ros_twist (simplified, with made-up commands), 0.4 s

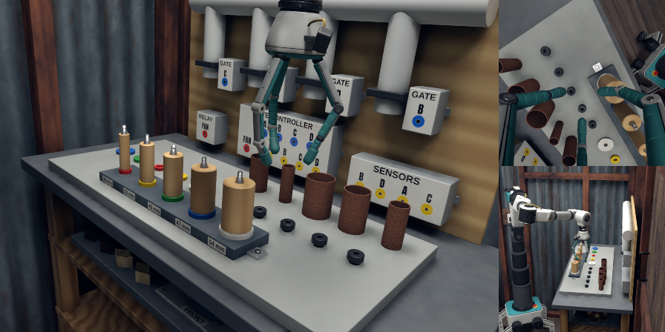R 354 -541 1021, 0 0 -100, -5 100 0, 59, tips 0 -36 199, 31 18 199, -31 18 199. Base. Camera -221 -640 1196, 91 24 -32, 28 -96 7

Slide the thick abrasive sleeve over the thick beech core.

twist: {linear: {x: 0.121, y: -0.160, z: -0.057}, angular: {x: 0.00, y: 0.00, z: 0.00}}
gripper: {position: 0.060}
thumb: {thumb_x: 0.000, thumb_y: 0.000, thumb_z: 0.000}
index: {index_x: 0.000, index_y: 0.000, index_z: 0.000}
middle: {middle_x: 0.000, middle_y: 0.000, middle_z: 0.000}
cmd_vel: {linear: {x: 0.000, y: 0.000}, angular: {z: 0.000}}
